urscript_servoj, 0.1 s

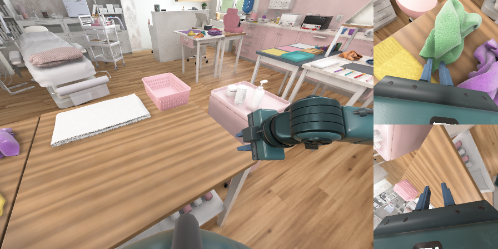R joints 94 61 -91 139 62 -73 -10, 411 -159 968, 55 20 -81, -83 0 -56, 28. L joints 82 79 -120 45 86 -27 -133, 388 841 821, 32 59 -74, 89 -46 3, 18. Torso joints 345. Base. Head 0 40. Camera 114 -1 1283, 77 0 -64, 0 -100 0
servoj([1.6479, 1.0614, -1.5833, 2.4346, 1.0833, -1.2686, -0.1759]) # right
rq_move(190) # right
servoj([1.4324, 1.3778, -2.0862, 0.7805, 1.4993, -0.4722, -2.3262]) # left
rq_move(213) # left
set_torso([0.345])
set_base([0.000, 0.000, 0.0000])
set_head([0.0015, 0.6995])

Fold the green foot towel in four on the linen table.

servoj([1.6487, 1.0578, -1.5830, 2.4331, 1.0841, -1.2707, -0.1746]) # right
servoj([1.4173, 1.3690, -2.0864, 0.7653, 1.5201, -0.4661, -2.3395]) # left
rq_move(231) # left
set_base([0.000, 0.000, 0.0005])
